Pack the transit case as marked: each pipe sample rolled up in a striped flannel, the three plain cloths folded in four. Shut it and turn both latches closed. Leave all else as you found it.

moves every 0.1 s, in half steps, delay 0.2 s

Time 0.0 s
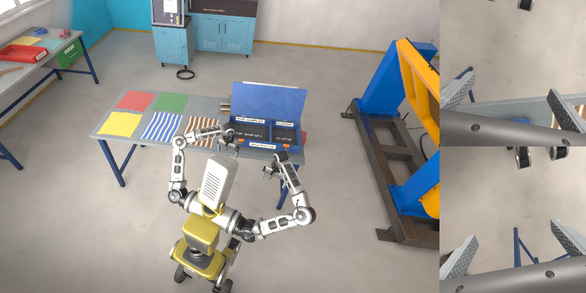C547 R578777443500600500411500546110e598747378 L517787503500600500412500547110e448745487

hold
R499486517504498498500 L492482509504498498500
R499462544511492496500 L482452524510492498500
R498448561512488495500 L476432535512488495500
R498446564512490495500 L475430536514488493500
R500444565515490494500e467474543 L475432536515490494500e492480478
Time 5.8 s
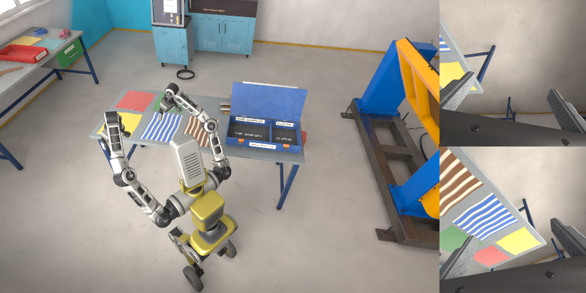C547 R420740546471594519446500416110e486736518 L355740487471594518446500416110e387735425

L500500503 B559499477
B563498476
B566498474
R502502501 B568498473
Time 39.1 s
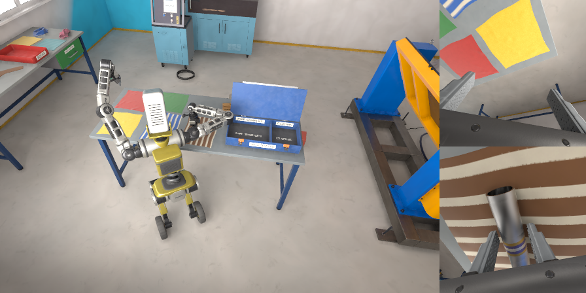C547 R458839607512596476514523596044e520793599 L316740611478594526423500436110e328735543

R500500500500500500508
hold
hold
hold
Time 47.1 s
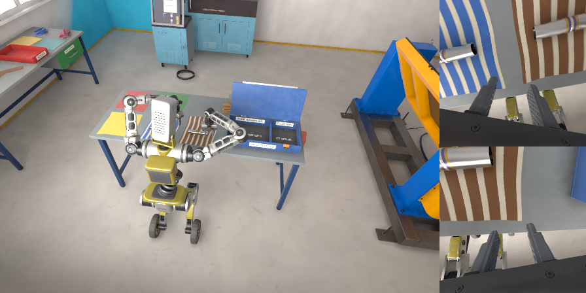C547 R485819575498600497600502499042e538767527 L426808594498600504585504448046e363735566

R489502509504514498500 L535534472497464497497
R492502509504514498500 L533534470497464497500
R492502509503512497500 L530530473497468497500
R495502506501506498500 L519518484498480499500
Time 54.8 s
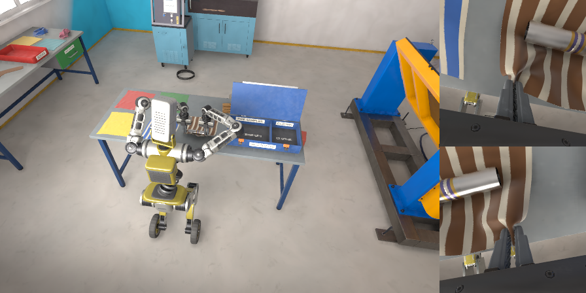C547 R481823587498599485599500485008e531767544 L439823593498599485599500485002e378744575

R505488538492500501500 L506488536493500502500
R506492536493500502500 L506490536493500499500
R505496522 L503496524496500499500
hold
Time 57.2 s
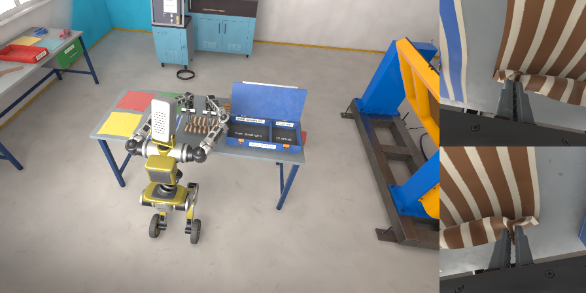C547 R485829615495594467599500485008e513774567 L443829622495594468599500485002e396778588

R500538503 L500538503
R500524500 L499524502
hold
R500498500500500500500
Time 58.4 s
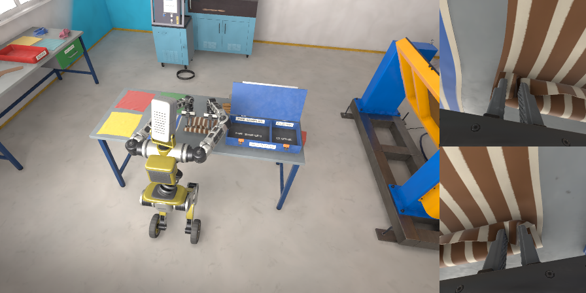C547 R487836617495594467599500485028e514777568 L442837624495594467599500485028e395782589

R505496504503500500500 L496498507
hold
R500500500
hold
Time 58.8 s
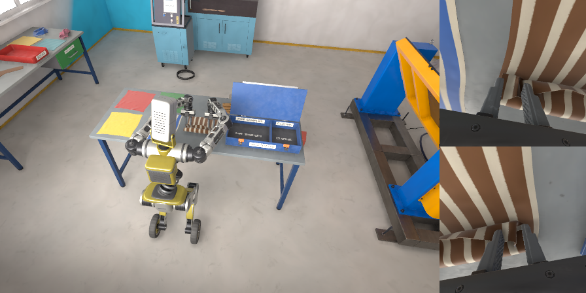C547 R489835618495595469599500485028e515776567 L441836625496595469599500485028e394781590

hold
R502494507504498498500 L500490506508500499500
R507484519513498498503 L503476518521500497505e475464502
R506478524517500499500 L499466526527496496500e470458501
R503476518518500497508 L495464527525490498509
R498474512517500496500 L484462528520482501500
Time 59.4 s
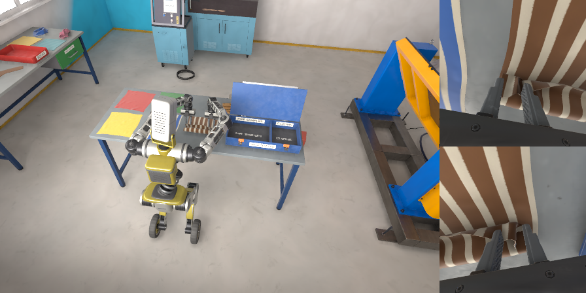C547 R489833621496597475599500486031e515775566 L441832628497598479599500485033e390775590

R492472506515502497509e506472484 L474460531516476500506
R485472503514500499500e504474485 L464460533511472499500
R479470498513500498509 L459462533510470501504
R475470495513500498500 L459470530510472501500
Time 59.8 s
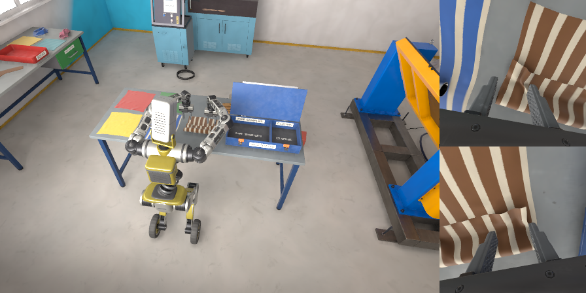C547 R488827623498599487599500485048e516770563 L437824635499600493600501500046e384767589

R474474494514500499506 L461478527508472499500
R472482492511500499500 L463486522504470495500
R472490492507500498504 L466490518500470494500
R470494493 L467494517498472493500
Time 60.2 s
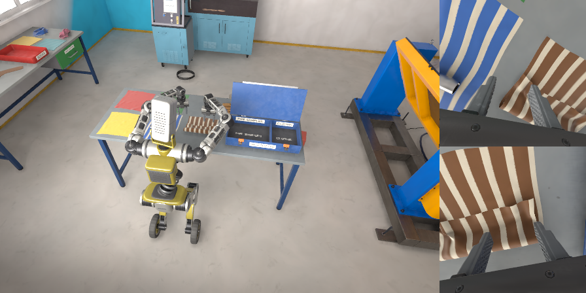C547 R483821622500600497599500485063e517766560 L428818641501600499597500523050e377763589

R469496490502500501504 L469494515496472492500e467506511
R468496489 L470494514495470493500
R468496489500500500505 L470496514495470493500
R468498489 L471496512496470492500
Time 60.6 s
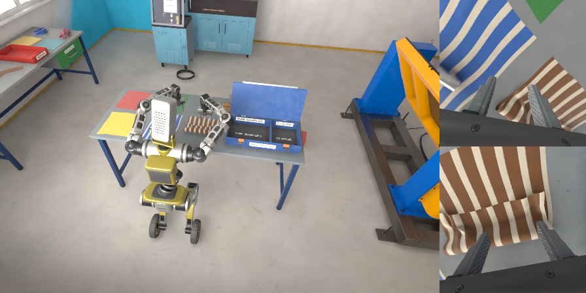C547 R476820620500600500599500485071e516764560 L421816645507600498590495544050e370763591

R466498487500500500504 L471496512496470492500
R462498486 L473498511496472492500
R462500486 L472500508496472492500
R472500490 L479498506497478495500
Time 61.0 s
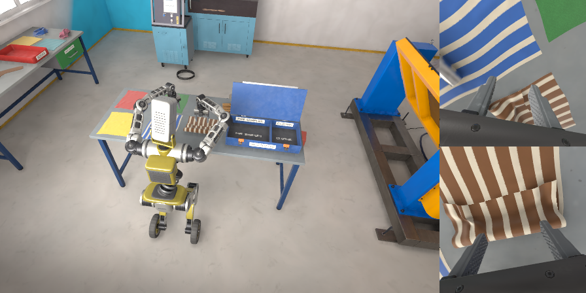C547 R469820617501600500599499485080e513763561 L414815647513599497577492564050e363763591

R488500495
L500500500
hold
hold
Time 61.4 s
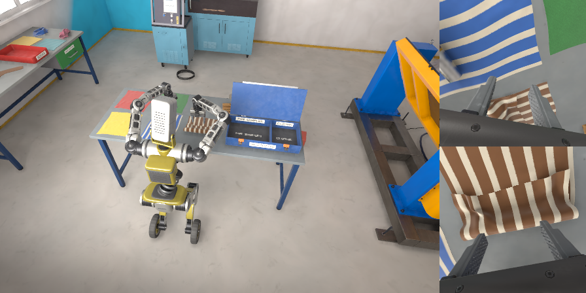C547 R464819615501600500599500485080e512762562 L411815648517599497568490573050e360763591

R499508489
R497518469
R497524461499500502500
R497528466
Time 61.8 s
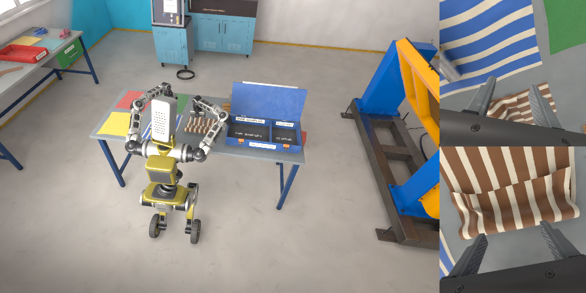C547 R464821612501600500599499485080e514762561 L411815648517599497568490573050e360763591

R497532476e511502493
R497534485
R500534494
R502538501
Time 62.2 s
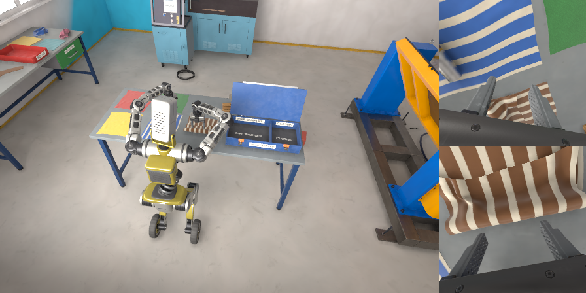C547 R463828606500600500599500485080e516763559 L411815648517599497568490573050e360763591

R500528503
hold
R500502500
hold
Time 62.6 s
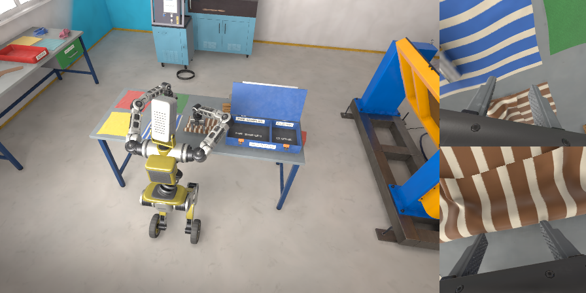C547 R463834607500600499599500485080e517766561 L411815648517599497568490573050e360763591

hold
R500502500
R500506503
R502504507
R502500513
R503500518
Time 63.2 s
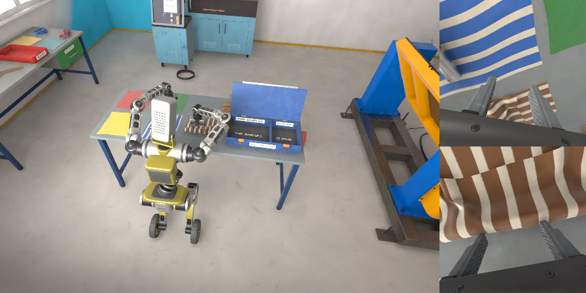C547 R463834607500600500599500485080e517766561 L411815648517599497568490573050e360763591

R502500520
R503500518
R503502518
R503502518
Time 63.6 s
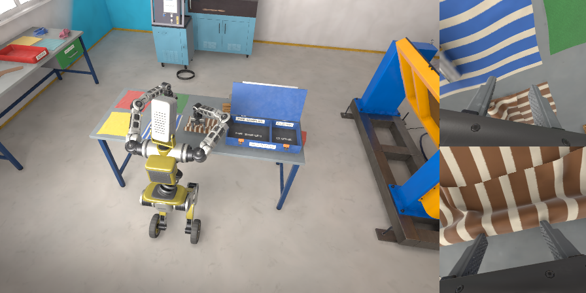C547 R464834611500600500599500485080e515767562 L411815648517599497568490573050e360763591

R503502518
R502502520
R502502520
R501502514
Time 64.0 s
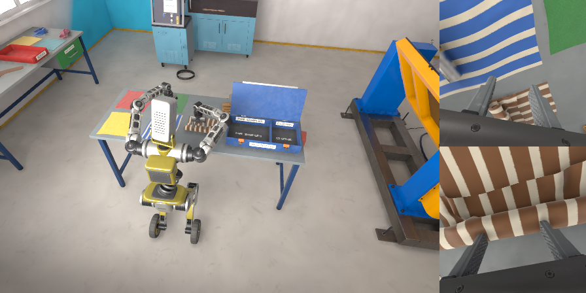C547 R464834615500600500599500485080e514768564 L411815648517599497568490573050e360763591

hold
hold
hold
R502504507503500500500
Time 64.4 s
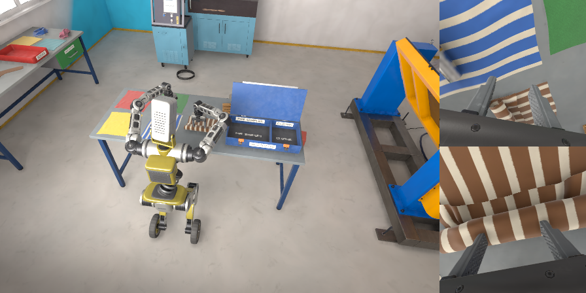C547 R465834617500600499599500485080e513768565 L411815648517599497568490573050e360763591

R503504515
R503504518
R503504518
R503504518
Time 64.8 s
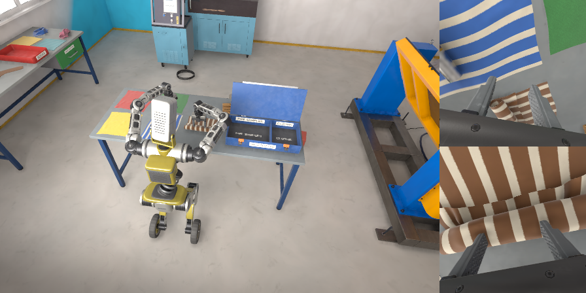C547 R465834619500600501599500485080e512769566 L411815648517599497568490573050e360763591

R502504520
R502506520
R503506518
R503506518
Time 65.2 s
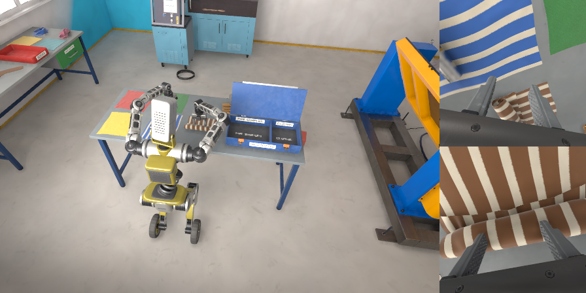C547 R466834623500600501599500485080e510770568 L411815648517599497568490573050e360763591

R501506517
R502506510
hold
hold
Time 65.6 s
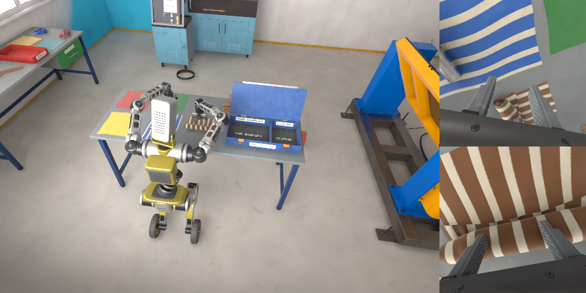C547 R466835627500600500599500485080e508771569 L411815648517599497568490573050e360763591

hold
hold
hold
R498484499
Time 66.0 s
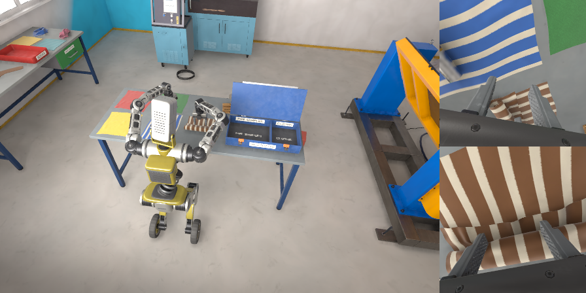C547 R466836627500600501599500485080e508771569 L411815648517599497568490573050e360763591

R498470496
R496472489498502499500
R497484479
R495490469500500500500
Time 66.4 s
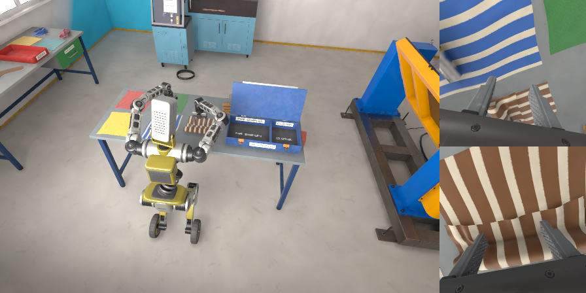C547 R466831627500600501599500485080e508769568 L411815648517599497568490573050e360763591

R495494462e517484480
R495498459e515482479
R494502461e517492483
R494506464e514496486
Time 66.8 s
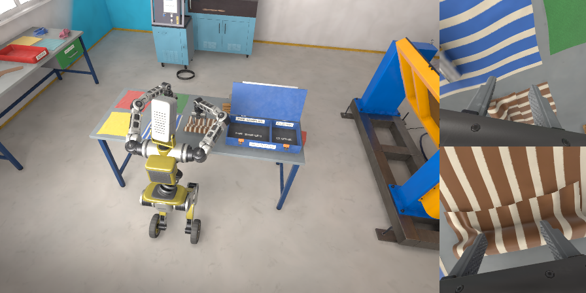C547 R465829619500600501599500485080e512766564 L411815648517599497568490573050e360763591

R496510468
R496518481
R498524493
R501518498
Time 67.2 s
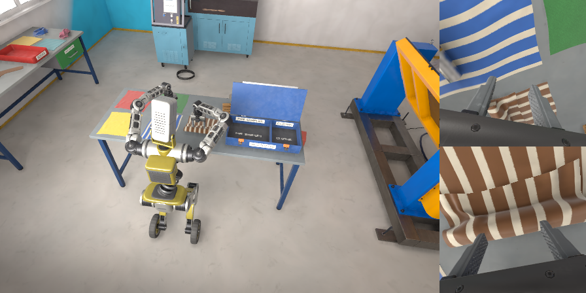C547 R464831612500600501599500485080e515765562 L411815648517599497568490573050e360763591

hold
R500502500
hold
hold
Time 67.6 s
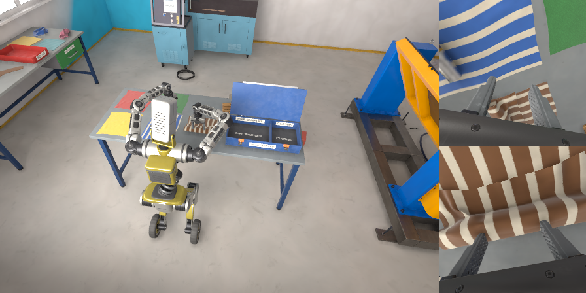C547 R464834611500600500599500485080e515766562 L411815648517599497568490573050e360763591

R500504500
R502510501
R502510507
R504508514
R504508519
R503508521
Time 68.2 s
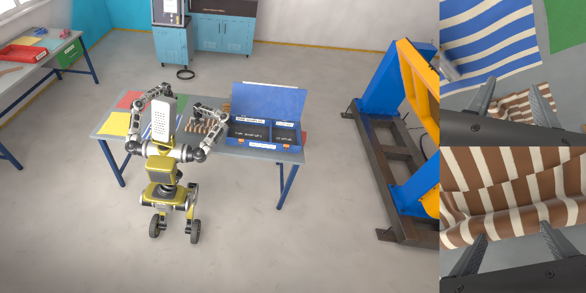C547 R464834613500600501599500485080e514767563 L411815648517599497568490573050e360763591

R504508519
R503506518
R504506519
R503506521
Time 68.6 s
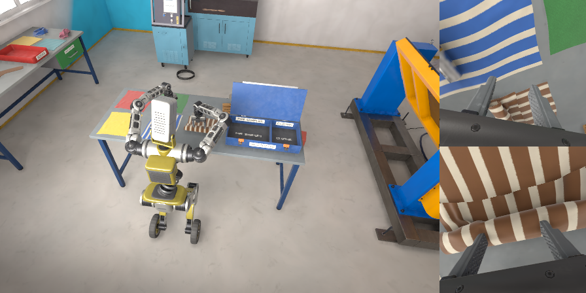C547 R464834617500600500599500485080e513768565 L411815648517599497568490573050e360763591

R503506521
R504504519
R504504519
R503504521500498500500
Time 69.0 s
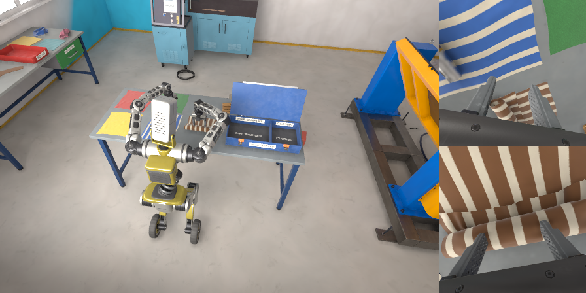C547 R465834622500600500599500485080e511769567 L411815648517599497568490573050e360763591

R501502514
R500500506
hold
hold
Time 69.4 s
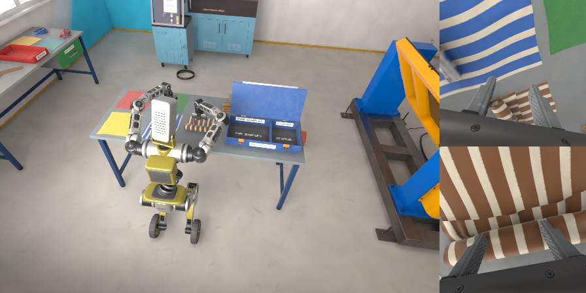C547 R466834625500600500599500485080e509770568 L411815648517599497568490573050e360763591

hold
hold
R501488498500502500500
R500478494
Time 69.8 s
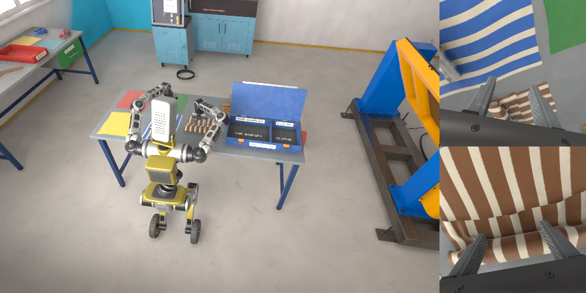C547 R466834625500600500599500485080e509770568 L411815648517599497568490573050e360763591

R496480486
R495488478
R496494471
R496498468
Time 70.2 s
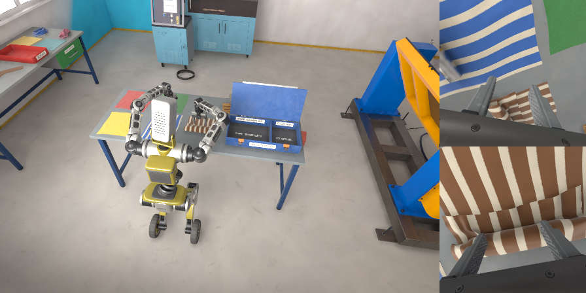C547 R465831622500600500599500485080e511768566 L411815648517599497568490573050e360763591

R494504466
R495508469
R498516480
R499520492
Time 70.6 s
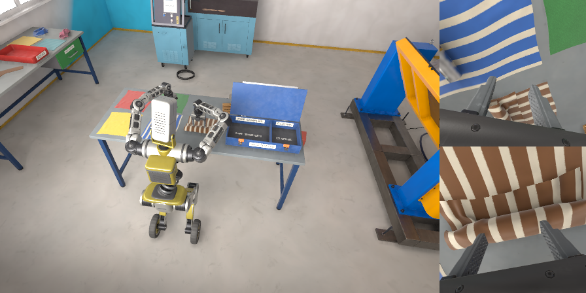C547 R464831615500600500599500485080e514767563 L411815648517599497568490573050e360763591

R498514496
R498504499
hold
hold
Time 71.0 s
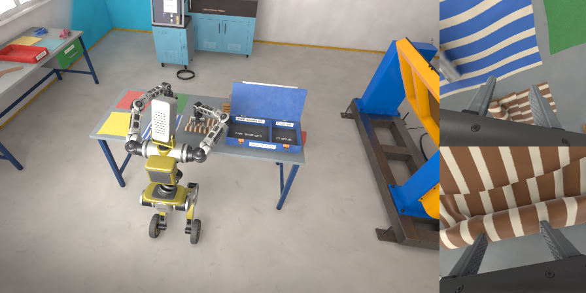C547 R464834613500600500599500485080e515768563 L411815648517599497568490573050e360763591

R500502500
R500504500
hold
R500504500
R500506500
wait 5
R502506501
R500504506
R501506508
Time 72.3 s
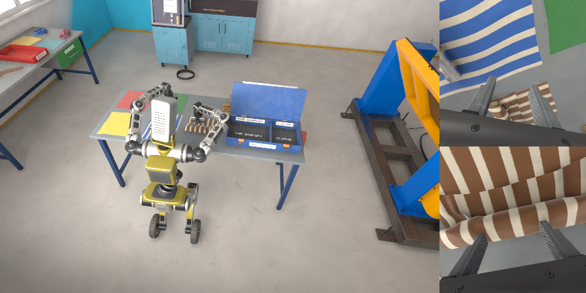C547 R464834614500600500599500485080e514768563 L411815648517599497568490573050e360763591

R502506510
R502506510
R502506510
hold
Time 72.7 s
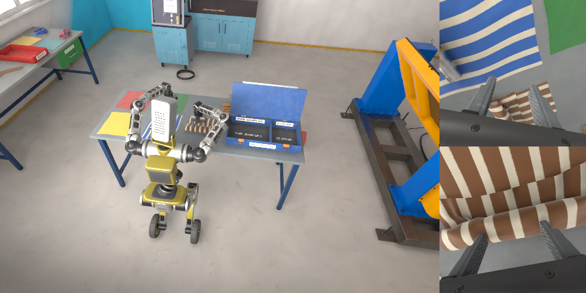C547 R464834616500600500599500485080e514768564 L411815648517599497568490573050e360763591

hold
hold
R500506503
R502508507
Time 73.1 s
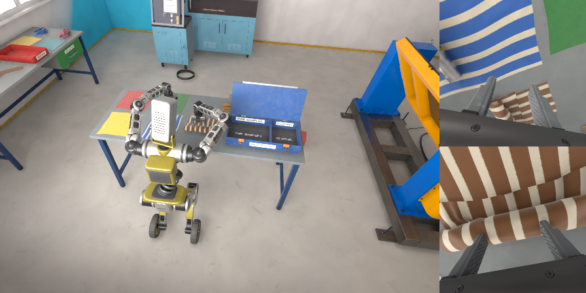C547 R464834616500600500599500485080e513768564 L411815648517599497568490573050e360763591

R502506507
R502506507
R502506510
R502506510
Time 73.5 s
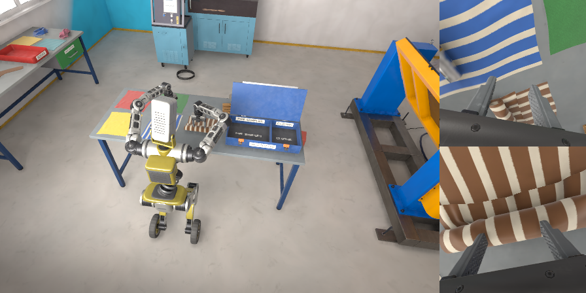C547 R465834618500600500599500485080e513769565 L411815648517599497568490573050e360763591

R502506507
hold
hold
hold
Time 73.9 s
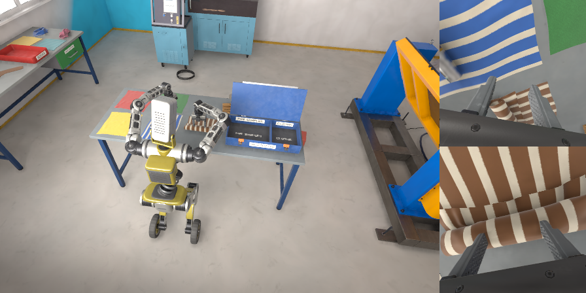C547 R465834619500600500599500484080e512769566 L411815648517599497568490573050e360763591

R500508503
R502508507
R501508508
R502508510
